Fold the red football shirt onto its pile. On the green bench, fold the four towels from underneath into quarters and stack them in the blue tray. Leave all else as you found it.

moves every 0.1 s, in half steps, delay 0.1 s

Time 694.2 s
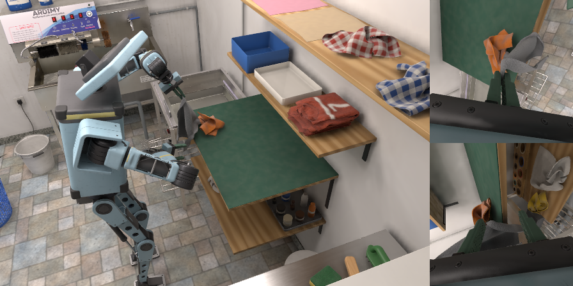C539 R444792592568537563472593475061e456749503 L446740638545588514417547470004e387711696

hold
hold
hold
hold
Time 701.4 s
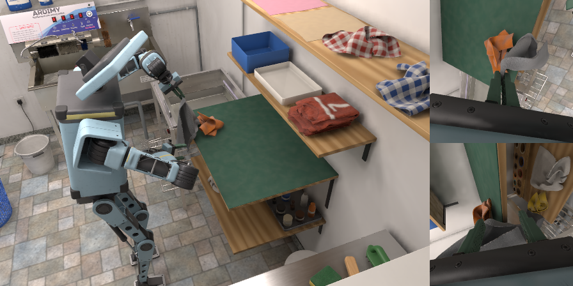C539 R444792592568537563472593475061e456749503 L446740638545588514417547470004e386711696

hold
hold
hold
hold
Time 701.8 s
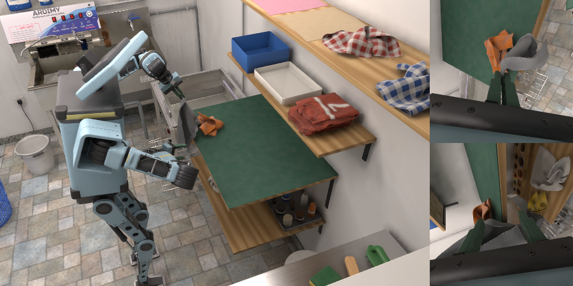C539 R444792592568537563472593475061e456749503 L446740638545588514417547470004e386711696

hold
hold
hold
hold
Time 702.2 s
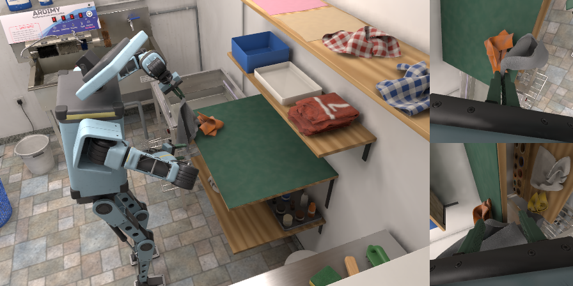C539 R444792592568537563472593475061e456749503 L446740638545588514417547470004e386711696

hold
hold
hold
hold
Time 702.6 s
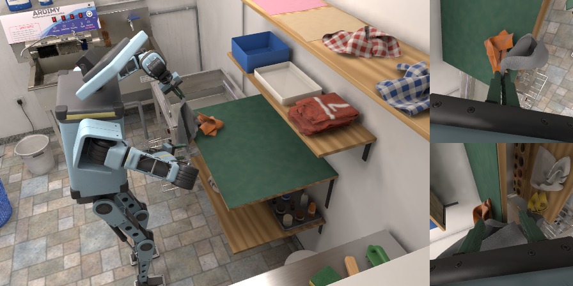C539 R444792592568537563472593475061e456749503 L446740638545588514417547470004e386711696

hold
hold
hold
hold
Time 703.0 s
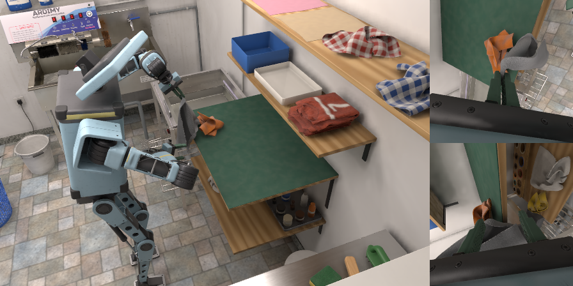C539 R444792592568537563472593475061e456749503 L446740638545588514417547470004e386711696

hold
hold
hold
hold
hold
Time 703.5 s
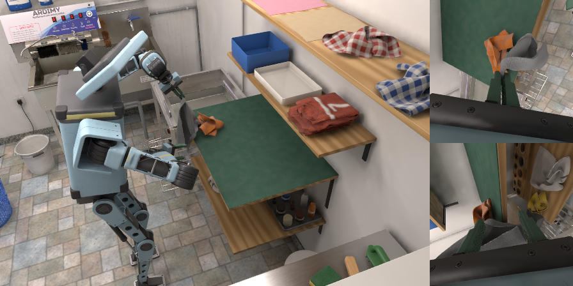C539 R444792592568537563472593475061e456749503 L446740638545588514417547470004e386711696

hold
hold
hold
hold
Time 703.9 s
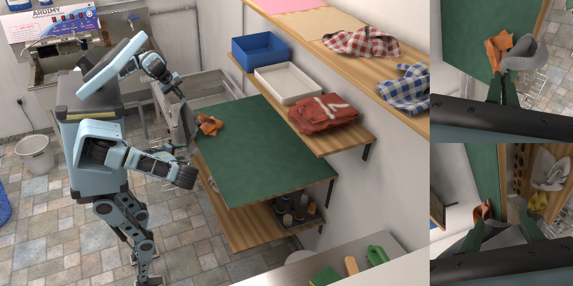C539 R444792592568537563472593475061e456749503 L446740638545588514417547470004e386711696

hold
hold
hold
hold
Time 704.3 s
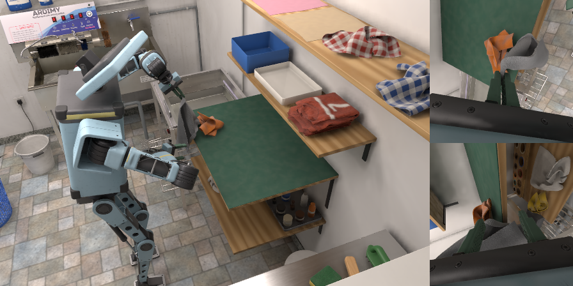C539 R444792592568537563472593475061e456749503 L446740638545588514417547470004e386711696

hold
R501502504500500508500
R502504508502498516497
R503506512503496524500
R504506516505494532500
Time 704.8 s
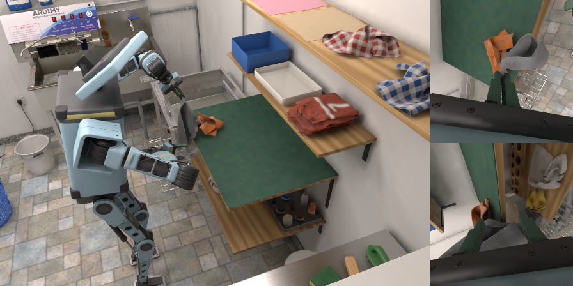C539 R444793593566541563467591475058e456748502 L446740638545588514417547470004e386711696

R504506518506494536500
R504506516504494536497
R502506516504494536500e511474483
R502506518506494536500e511474485
